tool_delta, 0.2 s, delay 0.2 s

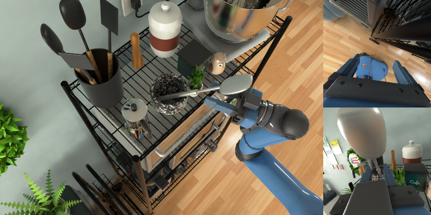R 136 644 350, -93 -12 34, 34 0 94, 36. L -50 1454 -41, -5 99 15, 44 -11 89, 94. Camera 2349, 1 90 43, 100 -1 0

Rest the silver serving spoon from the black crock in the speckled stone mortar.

R473501436500500500500 L500500500
